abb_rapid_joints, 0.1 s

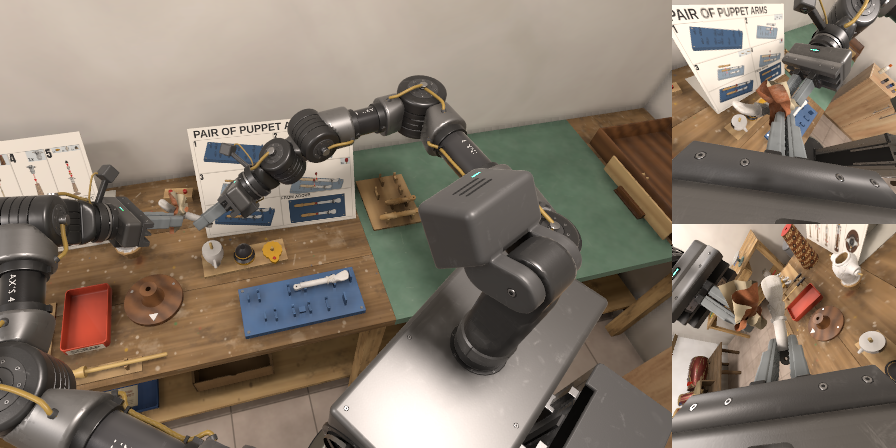R joints 90 27 -92 101 -29 -6 -47, 606 37 295, 34 79 -51, 58 -60 -55, 14. L joints 95 27 -85 67 -62 48 60, 618 85 334, -16 -81 -56, -98 4 21, 2. Torso joints 739. Base. Camera 49 292 1047, 38 -47 -80, -73 -68 5
T_ROB_R: MoveAbsJ [90.4,27.3,-91.6,100.6,-29.3,-5.7,-46.9], vmax, fine, tool0;
T_ROB_R: g_MoveTo 13.7;
T_ROB_L: MoveAbsJ [95.2,26.9,-85.2,66.6,-62.2,47.7,60.2], vmax, fine, tool0;
T_ROB_L: g_MoveTo 1.7;
Set_torso [739.5];
Set_base [0.0,0.0,0.0];

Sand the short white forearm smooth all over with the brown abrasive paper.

T_ROB_R: g_MoveTo 0.0;
T_ROB_L: MoveAbsJ [98.8,23.4,-92.5,56.2,-63.3,55.7,54.5], vmax, fine, tool0;
T_ROB_L: g_MoveTo 0.0;
